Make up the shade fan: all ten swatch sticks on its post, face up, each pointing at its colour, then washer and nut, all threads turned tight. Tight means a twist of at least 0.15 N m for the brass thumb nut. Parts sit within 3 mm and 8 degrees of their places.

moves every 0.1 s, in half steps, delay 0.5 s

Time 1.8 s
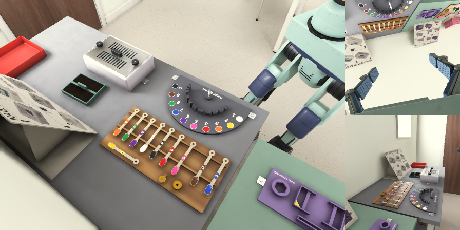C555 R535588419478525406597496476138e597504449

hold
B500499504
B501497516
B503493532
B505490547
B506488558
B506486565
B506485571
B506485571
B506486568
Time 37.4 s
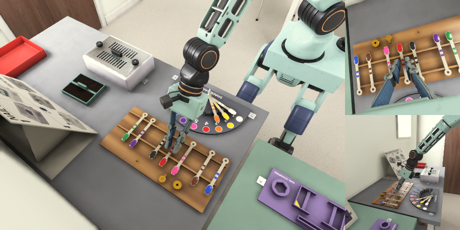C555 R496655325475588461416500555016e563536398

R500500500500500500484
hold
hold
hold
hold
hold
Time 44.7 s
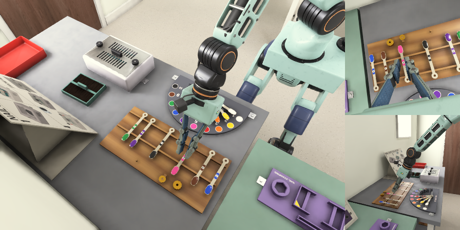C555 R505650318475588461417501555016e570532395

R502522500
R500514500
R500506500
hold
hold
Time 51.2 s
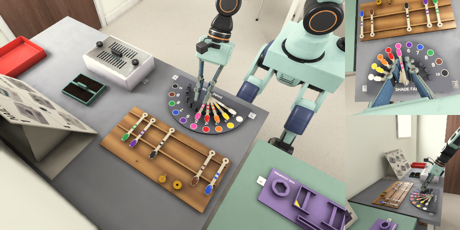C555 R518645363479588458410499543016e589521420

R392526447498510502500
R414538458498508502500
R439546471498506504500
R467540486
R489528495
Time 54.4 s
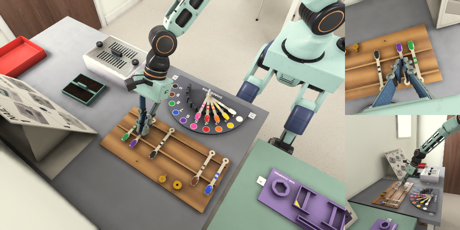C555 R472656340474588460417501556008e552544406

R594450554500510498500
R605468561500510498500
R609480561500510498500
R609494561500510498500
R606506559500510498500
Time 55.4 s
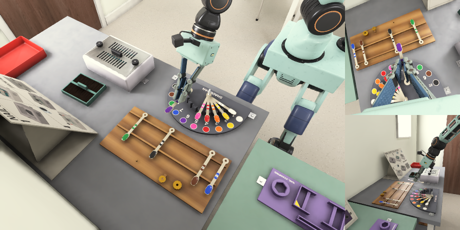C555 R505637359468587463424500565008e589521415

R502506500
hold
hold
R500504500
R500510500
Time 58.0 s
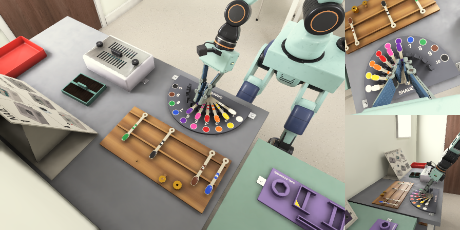C555 R519653367467588465428501569008e588521419

hold
R500486498
R501468494
R506450470500498500500
R509440445500496500500
R512450415500494500500
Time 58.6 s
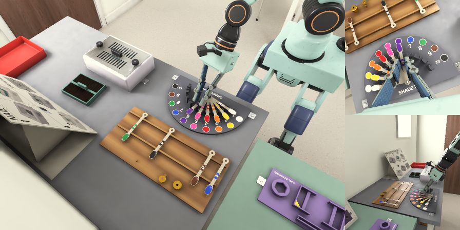C555 R519653367467588466428500569016e588521418

R515466395500492500500
R516482381500490498500
R516492381500492498500
R516502381500492500500
R518508379500490500500
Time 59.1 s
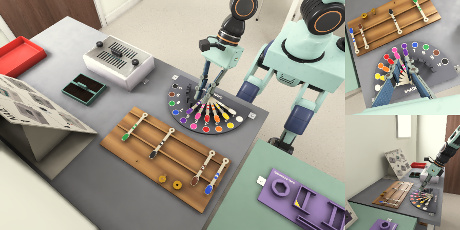C555 R520643361468588465427500568016e598519413

R518516383498490500500
R515524391498492500500
R512534415498494500500
R509542439
R504536470498498502500
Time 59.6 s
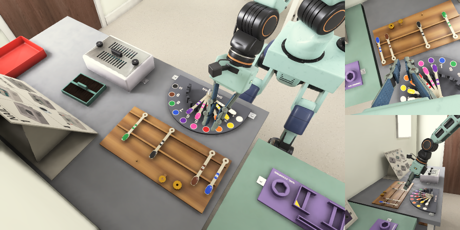C555 R524638331471589464422500562016e593521404

R503526490
R500514500
hold
hold
hold
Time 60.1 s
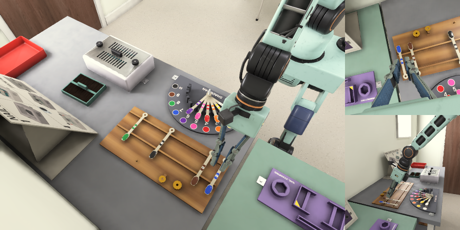C555 R528646305474589462418500557016e584527388

R500510500500500498500
R500520500
R500526500502498498500
R502528500
R500524500
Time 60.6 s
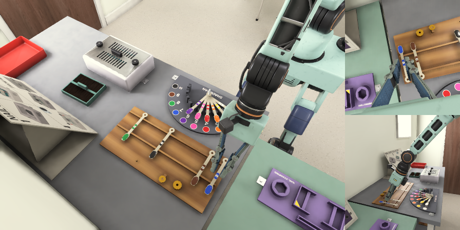C555 R529650304474589461417500556016e583529385

R500516502
R500506500
hold
hold
hold
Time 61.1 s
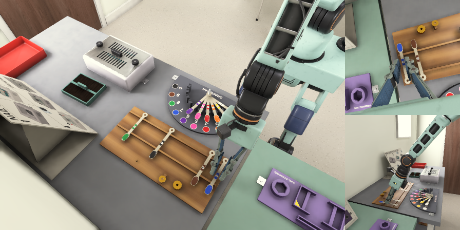C555 R529656304476589462417501556016e581531383

R500500500500500500484
hold
hold
hold
hold
hold
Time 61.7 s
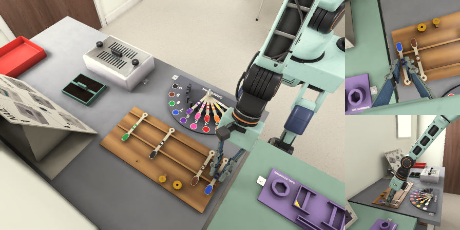C555 R529657304476589462417501556016e580532382

hold
hold
R500486502
R499468508500502500500
R496444530500506500500
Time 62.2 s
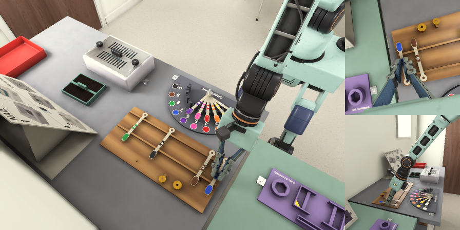C555 R529657304476589462417501556008e580532382

R491432555500512500500
R484436585500518500500
R481452607500522500500
R478468618500524500500
R477478622502526498500
R477486626502528498500
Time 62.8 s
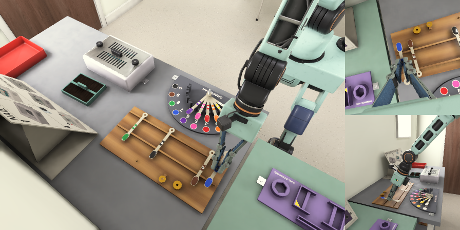C555 R528650307475589463418501557008e583528387

R479494624502526500500
R479502622502526500500
R478510614502524500500
R483522595502520500500
R487532571502516500500
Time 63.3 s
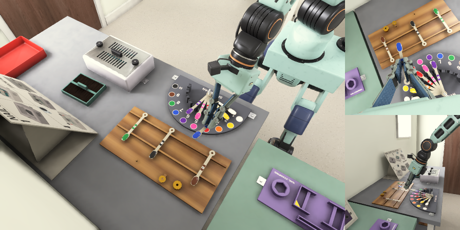C555 R522638338467589469433501574008e596520404

R491534541
R496526518
R500514504
R500506500500500500500
hold
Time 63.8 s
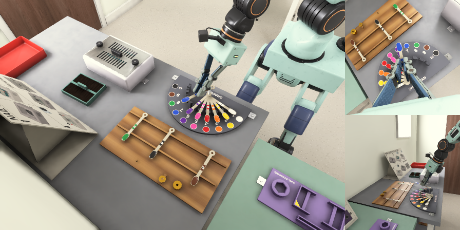C555 R517640367460589477450500587008e603518411

R500500500
hold
R500504498
R500508498
R500512498
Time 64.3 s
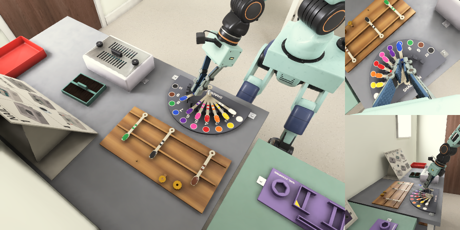C555 R517645371460589478452500588008e600519411

R502514500
R500514500
R500510500
hold
R500502500
hold
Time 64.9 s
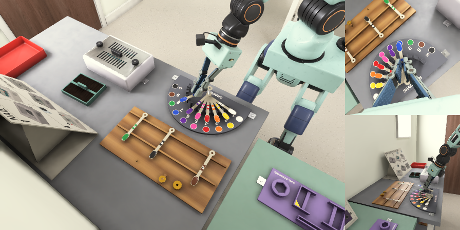C555 R517646370460589478452500588008e598519410

hold
R500504500
R500508500
R500512500
R500514500
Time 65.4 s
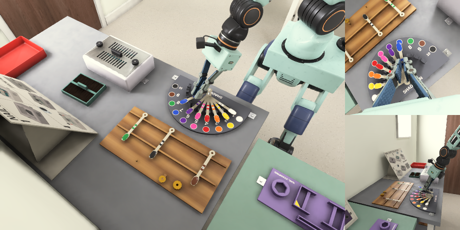C555 R517649370460589478452500588008e596519410

R500512500
R500508500
hold
R500502500
hold
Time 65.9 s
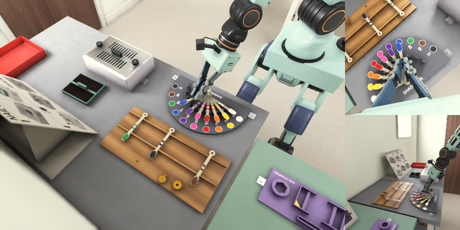C555 R517650370460589478452500588008e595520409

hold
R500500500500500500510
R500500500500500500508
hold
hold
hold
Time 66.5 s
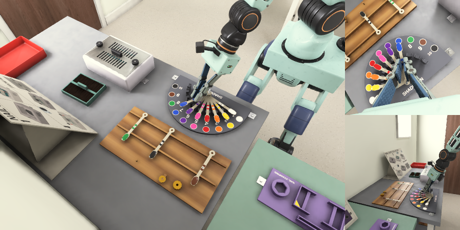C555 R517652370460589478452500588008e593520409

hold
R500486500
R496470498
R477452489500494500500
R456444481500488500500
R429452469498482500500
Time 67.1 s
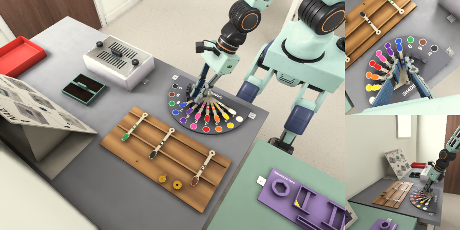C555 R517652370460589478452500588016e593520409

R412466459498476500500
R401486454498474500500e415526502
R401496454498474502500e405534505
R401504454498474502500
R403512454498474502500
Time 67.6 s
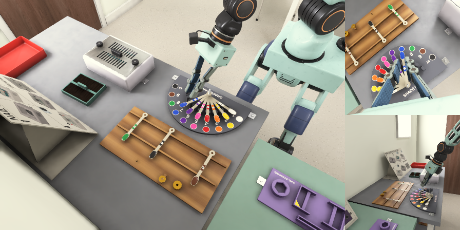C555 R510642367461589476447500585016e597519410

R405522454498474504500
R412530459498476504500
R429538467498482504500
R452544476498488502500
R477536487
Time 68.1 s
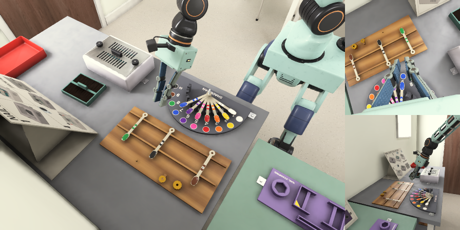C555 R484639355469589466428502569016e575527410

R492526497
R500512500500500504500
R502506500500500502500
hold
hold
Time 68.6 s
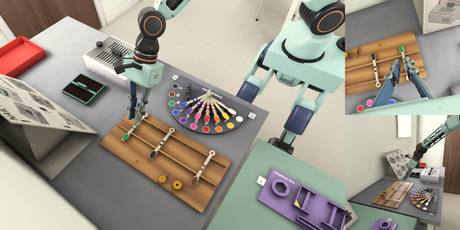C555 R465648346475588460417502556016e553542409

R500508500
R500516500500500502500
R500522500
R500520500498498502500
R500518500
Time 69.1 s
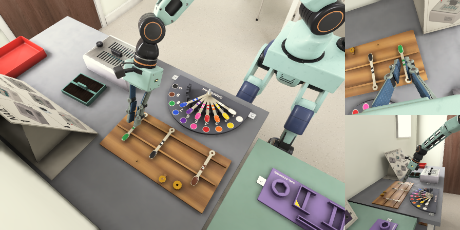C555 R465651346474588460417501556016e551544409

R500512502
R500506500
hold
hold
hold
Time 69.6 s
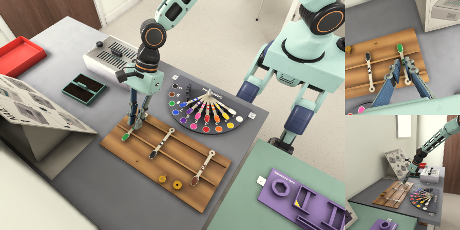C555 R465655346473587458417501555016e549546409

R500500500500500500484
hold
hold
hold
hold
hold
